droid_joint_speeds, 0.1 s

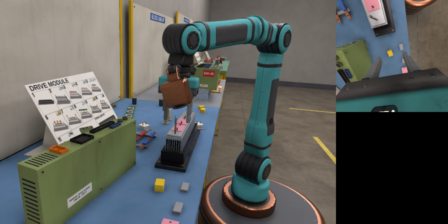R joints -53 -5 102 0 83 -32, 388 431 210, 0 -1 -100, -100 8 0, 58. Camera 297 1130 433, 16 -95 -28, -98 -18 4

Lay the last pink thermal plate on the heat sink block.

[-0.26, 0.31, -0.21, 0.00, -0.10, 0.26, 0.48]
